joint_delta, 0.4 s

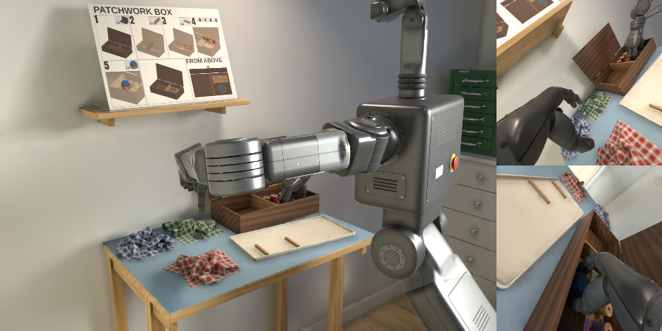R joints 71 55 -94 94 95 -35 -44, 484 -210 32, 16 -5 -99, 32 95 0, 47, tips 16 16 124, 24 77 125, 7 77 125, -10 43 56, -22 42 51. L joints 107 80 -117 113 108 -24 -24, 462 278 201, 25 -23 -94, -69 64 -34, 73, tips 15 -2 125, 24 -90 126, 6 -91 125, -10 -40 66, -21 -39 60. Torso joints 320. Base. Camera -393 1082 604, 62 -74 -26, -77 -64 -2

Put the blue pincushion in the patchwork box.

R502501502500502496499485t500512498i499493499m500494498r500499500l501499500 L500500500500500500500501t500500500i500500500m500500500r500500500l500500500 B500500500
